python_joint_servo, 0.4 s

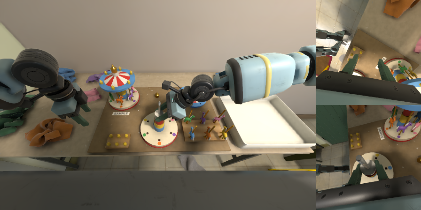R joints 133 31 -123 116 -67 24 154, 427 -3 151, 0 65 -76, 100 1 2, 37. L joints 115 64 -86 126 94 -94 -12, 399 282 186, -1 -1 -100, 96 29 -1, 58. Torso joints 432. Base. Head 0 51. Camera 176 0 536, 62 0 -78, 0 -100 0
right.servo_j([2.313, 0.543, -2.144, 2.021, -1.161, 0.412, 2.682])
right.gripper.move(0.037)
left.servo_j([2.005, 1.122, -1.499, 2.192, 1.637, -1.633, -0.204])
left.gripper.move(0.058)
torso.move(0.432)
base.move(0.000, 0.000, 0.000)
head.move(0.000, 0.898)

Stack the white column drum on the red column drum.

right.gripper.move(0.052)
